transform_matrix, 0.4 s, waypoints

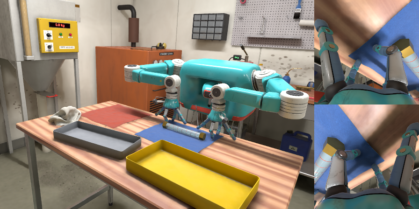R 331 -106 19, 1 0 -100, -100 -4 -1, 42, tips 0 -28 123, 95 0 110, 0 28 123, -94 0 110. L 320 158 15, -1 0 -100, 100 3 -1, 42, tips 0 28 123, 93 0 111, 0 -28 123, -93 0 111. Base. Camera 1286 587 450, -74 -61 -28, -65 76 4
right matrix: 0.045 -0.999 0.007 0.331 -0.999 -0.045 0.001 -0.106 0.000 -0.007 -1.000 0.019; gripper: 0.042; thumb: 0.000 -0.028 0.123; index: 0.095 0.000 0.110; middle: 0.000 0.028 0.123; ring: -0.094 0.000 0.110
left matrix: -0.034 0.999 -0.006 0.320 0.999 0.034 0.000 0.158 0.001 -0.006 -1.000 0.015; gripper: 0.042; thumb: 0.000 0.028 0.123; index: 0.093 0.000 0.111; middle: 0.000 -0.028 0.123; ring: -0.093 0.000 0.111
base: 0.000 0.000 0.000

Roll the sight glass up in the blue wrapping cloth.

right matrix: 0.044 -0.999 0.007 0.331 -0.999 -0.044 0.001 -0.106 -0.001 -0.007 -1.000 0.007; index: 0.097 0.000 0.109; middle: 0.000 0.028 0.124; ring: -0.097 0.000 0.108
left matrix: -0.034 0.999 -0.004 0.320 0.999 0.034 -0.003 0.159 -0.003 -0.004 -1.000 0.003; thumb: 0.000 0.027 0.123; index: 0.096 0.000 0.108; ring: -0.096 0.000 0.108
